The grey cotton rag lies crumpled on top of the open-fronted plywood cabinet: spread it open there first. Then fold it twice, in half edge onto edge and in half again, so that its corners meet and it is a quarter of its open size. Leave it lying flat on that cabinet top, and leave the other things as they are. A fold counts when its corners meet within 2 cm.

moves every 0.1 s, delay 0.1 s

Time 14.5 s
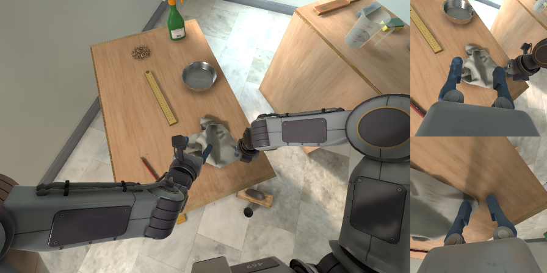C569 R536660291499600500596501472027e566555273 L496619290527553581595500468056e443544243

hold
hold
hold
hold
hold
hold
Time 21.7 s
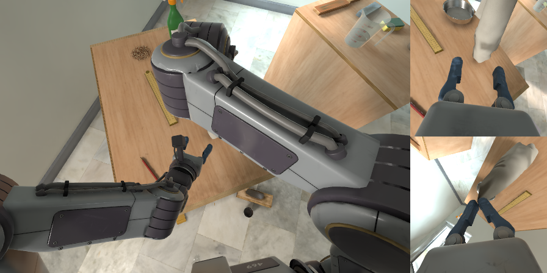C569 R511583322523582553468557425001e535536249 L496619290527553581595500468056e443543243

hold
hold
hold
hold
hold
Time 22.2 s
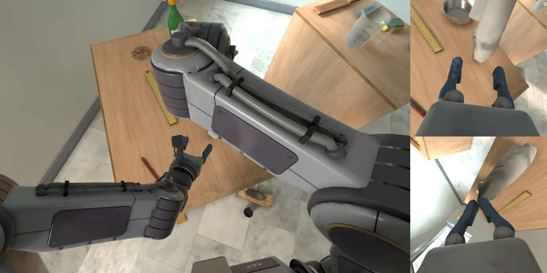C569 R511583322523582553468557425001e535536249 L496619290527553581595500468056e443543243

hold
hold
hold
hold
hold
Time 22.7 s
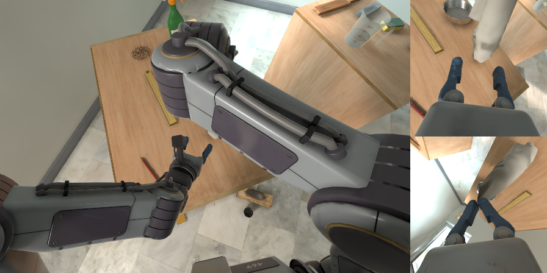C569 R511583322523582553468557425001e535536249 L496619290527553581595500468056e443543243

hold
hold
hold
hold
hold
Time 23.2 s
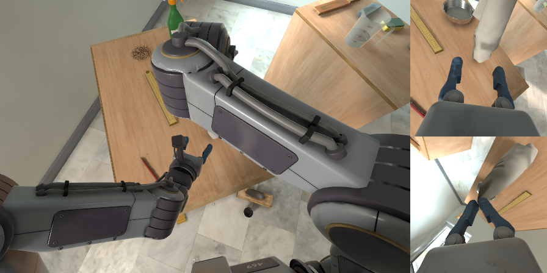C569 R511583322523582553468557425001e535536249 L496619290527553581595500468056e443543243

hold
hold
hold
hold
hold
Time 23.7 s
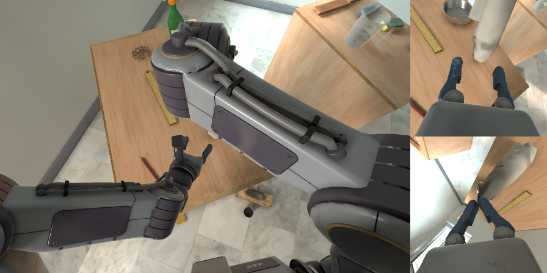C569 R511583322523582553468557425001e535536249 L496619290527553581595500468056e443543243

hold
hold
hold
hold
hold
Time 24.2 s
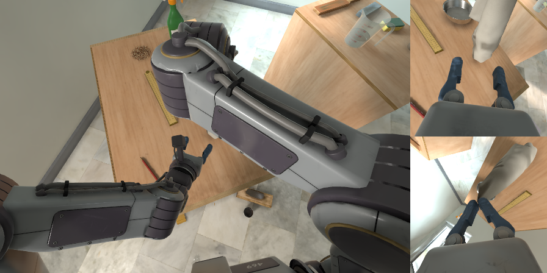C569 R511583322523582553468557425001e535536249 L496619290527553581595500468056e443543243

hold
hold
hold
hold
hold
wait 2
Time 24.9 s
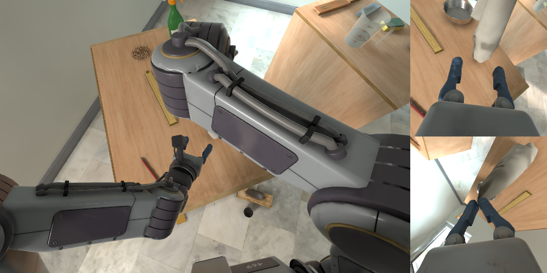C569 R511583322523582553468557425001e535536249 L496619290527553581595500468056e443543243

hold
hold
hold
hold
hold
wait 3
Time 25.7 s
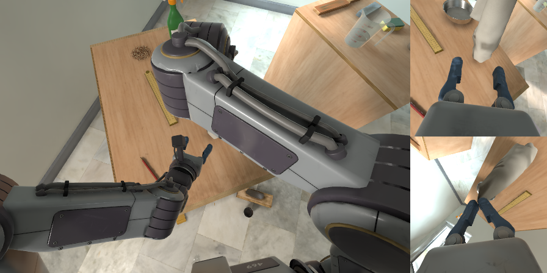C569 R511583322523582553468557425001e535536249 L496619290527553581595500468056e443543243

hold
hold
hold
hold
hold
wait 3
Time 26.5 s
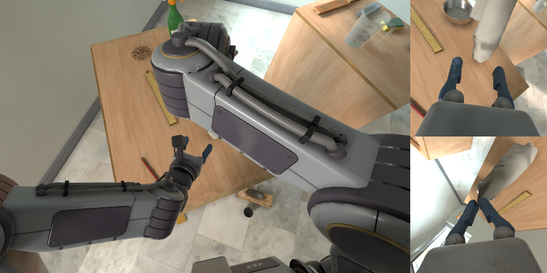C569 R511583322523582553468557425001e535536249 L496619290527553581595500468056e443543243

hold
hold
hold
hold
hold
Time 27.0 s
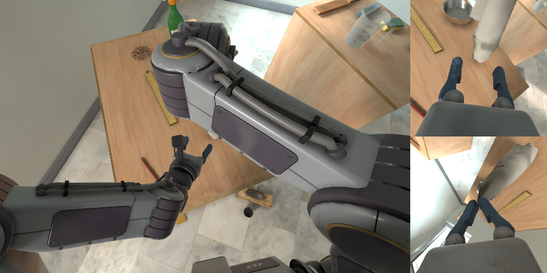C569 R511583322523582553468557425001e535536249 L496619290527553581595500468056e443543243

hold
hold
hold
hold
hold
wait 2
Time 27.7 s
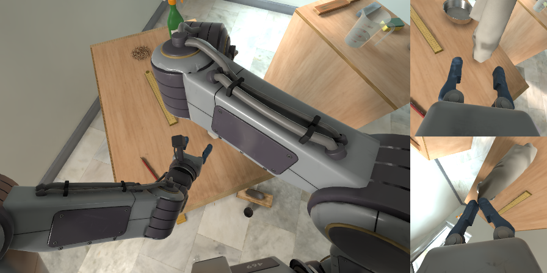C569 R511583322523582553468557425001e535536249 L496619290527553581595500468056e443543243

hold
R500499500500498500500
R500498500500494500500
R500497500500487500500
R500497500500480500500
R500497501500473500500
R500498500500468500500
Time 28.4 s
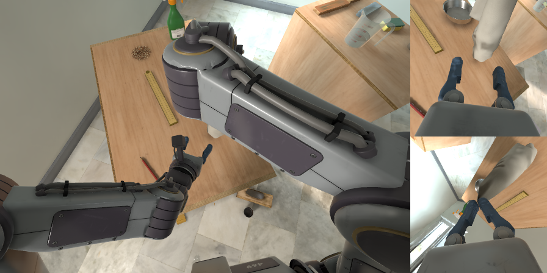C569 R511582323517582555477557422001e540533248 L496619290527553581595500468056e443543243

R500498500500463501500
R499499499500460501500
R499499499500457501500
R499500499500455500500
R500500500500455500500
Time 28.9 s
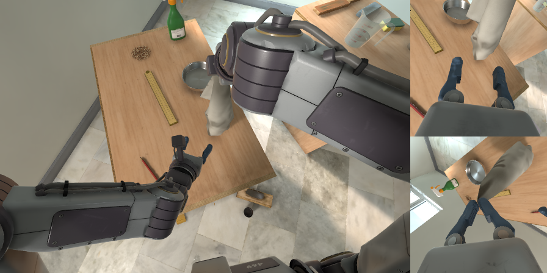C569 R511582323487582556519557420001e559530249 L496619290527553580595500468056e443543243

R500501500500456500500
R500502500500459501500
R500503500500462501500
R501504500500466500500
R500504500500471500500
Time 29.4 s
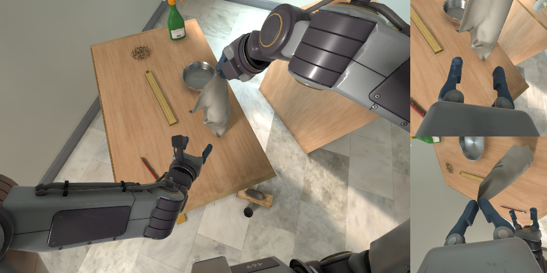C569 R510582322457582539561558445001e573533253 L496619290527553581595500468056e443543243

R501505500500478500500
R500505500500485500500
R500504500500491500500
hold
hold
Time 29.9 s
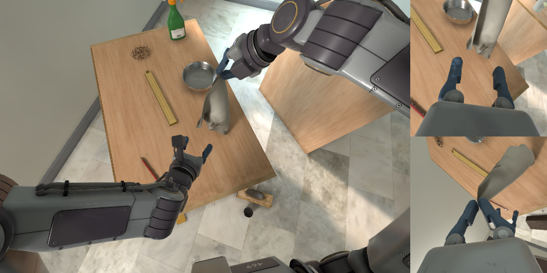C569 R511584322448582524575557466001e575536256 L496619290527553581595500468056e443543243

hold
hold
hold
hold
hold
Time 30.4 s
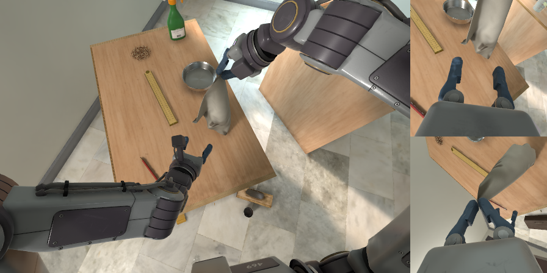C569 R511584322447582523575557467001e575537256 L496619290527553581595500468056e443543243

hold
hold
hold
hold
hold
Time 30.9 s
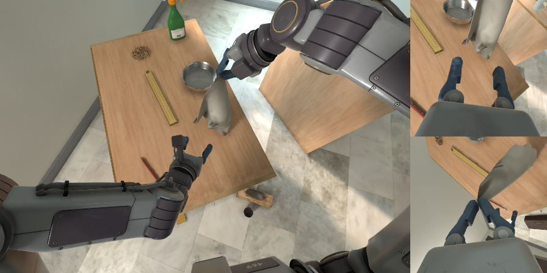C569 R511584322447582523575557467001e575537256 L496619290527553581595500468056e443543243

hold
hold
hold
hold
hold
hold
